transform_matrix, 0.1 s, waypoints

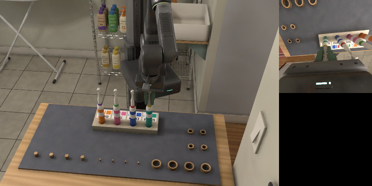R 413 -153 183, 0 0 -100, -43 -90 0, 14. Base. Camera 1273 -495 1026, -72 25 -65, 33 94 0
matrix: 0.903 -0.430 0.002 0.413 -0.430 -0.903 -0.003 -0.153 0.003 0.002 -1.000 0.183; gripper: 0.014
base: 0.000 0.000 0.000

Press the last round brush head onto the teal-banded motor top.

matrix: 0.903 -0.431 0.000 0.413 -0.431 -0.903 0.003 -0.153 -0.001 -0.002 -1.000 0.173; gripper: 0.040
